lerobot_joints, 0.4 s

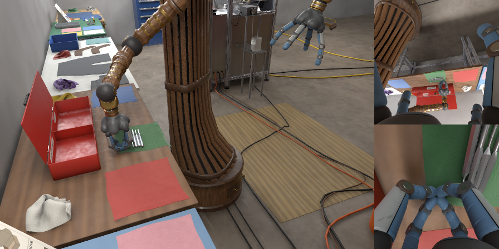R joints -22 -51 81 88 55 -84 -68, -62 -774 863, 5 5 -100, 100 5 5, 5, tips 0 -13 173, 12 -1 173, -1 12 173, -12 2 173. L joints -1 83 -82 79 101 -89 -111, 561 -262 1241, -29 -19 -94, 94 -22 -25, 195, tips 0 110 179, 146 0 157, 0 -110 179, -146 0 157. Torso joints 533. Base. Camera 726 -1552 1599, -42 75 -51, 88 47 -3
{"right_j1.pos": -21.9, "right_j2.pos": -51.5, "right_j3.pos": 81.5, "right_j4.pos": 88.3, "right_j5.pos": 55.4, "right_j6.pos": -83.6, "right_j7.pos": -67.6, "right_grip.pos": 3, "right_thumb_x.pos": 0.0, "right_thumb_y.pos": -12.6, "right_thumb_z.pos": 172.7, "right_index_x.pos": 11.7, "right_index_y.pos": -1.5, "right_index_z.pos": 172.7, "right_middle_x.pos": -1.5, "right_middle_y.pos": 12.0, "right_middle_z.pos": 172.8, "right_ring_x.pos": -12.1, "right_ring_y.pos": 1.8, "right_ring_z.pos": 172.6, "left_j1.pos": -1.4, "left_j2.pos": 83.5, "left_j3.pos": -81.9, "left_j4.pos": 79.0, "left_j5.pos": 100.5, "left_j6.pos": -88.8, "left_j7.pos": -111.1, "left_grip.pos": 100, "left_thumb_x.pos": 0.0, "left_thumb_y.pos": 109.7, "left_thumb_z.pos": 178.9, "left_index_x.pos": 146.0, "left_index_y.pos": 0.0, "left_index_z.pos": 157.4, "left_middle_x.pos": 0.0, "left_middle_y.pos": -109.8, "left_middle_z.pos": 178.8, "left_ring_x.pos": -146.0, "left_ring_y.pos": 0.0, "left_ring_z.pos": 157.4, "t1.pos": 533.1, "forward.pos": 0.0, "left.pos": 0.0, "turn_left.pos": 0.0}

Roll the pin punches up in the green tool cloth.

{"right_j1.pos": -21.1, "right_j2.pos": -51.8, "right_j3.pos": 80.9, "right_j4.pos": 90.7, "right_j5.pos": 54.1, "right_j6.pos": -84.1, "right_j7.pos": -65.9, "right_grip.pos": 0, "right_thumb_x.pos": 0.0, "right_thumb_y.pos": -9.6, "right_thumb_z.pos": 171.6, "right_index_x.pos": 3.7, "right_index_y.pos": -0.3, "right_index_z.pos": 168.4, "right_middle_x.pos": -0.5, "right_middle_y.pos": 3.1, "right_middle_z.pos": 167.9, "right_ring_x.pos": -3.2, "right_ring_y.pos": -0.3, "right_ring_z.pos": 168.0, "left_j1.pos": -1.3, "left_j2.pos": 83.5, "left_j3.pos": -81.9, "left_j4.pos": 79.1, "left_j5.pos": 100.5, "left_j6.pos": -88.8, "left_j7.pos": -111.1, "left_grip.pos": 100, "left_thumb_x.pos": 0.0, "left_thumb_y.pos": 109.7, "left_thumb_z.pos": 178.9, "left_index_x.pos": 145.7, "left_index_y.pos": 0.0, "left_index_z.pos": 158.2, "left_middle_x.pos": 0.0, "left_middle_y.pos": -109.8, "left_middle_z.pos": 178.8, "left_ring_x.pos": -146.0, "left_ring_y.pos": 0.0, "left_ring_z.pos": 157.4, "t1.pos": 533.0, "forward.pos": 0.0, "left.pos": 0.0, "turn_left.pos": 0.0}
